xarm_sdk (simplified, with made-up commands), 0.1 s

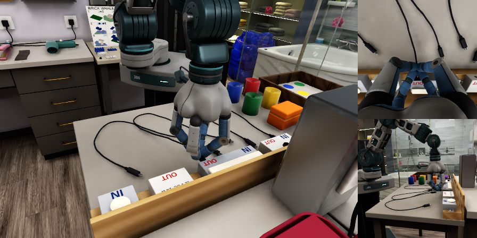R 537 292 56, 4 3 -100, 5 100 3, 6, tips 0 -11 153, 9 0 153, 0 13 155, -14 0 155. Base. Camera 908 334 360, -83 -20 -53, -26 96 5
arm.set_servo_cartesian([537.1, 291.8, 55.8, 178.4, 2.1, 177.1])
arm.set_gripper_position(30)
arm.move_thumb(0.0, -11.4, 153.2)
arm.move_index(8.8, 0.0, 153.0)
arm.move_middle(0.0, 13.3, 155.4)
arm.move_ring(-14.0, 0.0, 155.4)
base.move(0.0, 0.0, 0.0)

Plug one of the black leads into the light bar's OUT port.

arm.set_servo_cartesian([538.6, 293.4, 56.7, 178.3, 2.1, 177.1])
arm.set_gripper_position(0)
arm.move_thumb(0.0, 1.6, 145.2)
arm.move_index(-15.1, 0.0, 135.9)
arm.move_middle(0.0, -16.0, 134.7)
arm.move_ring(16.0, 0.0, 134.3)
base.move(0.1, 0.0, 0.0)
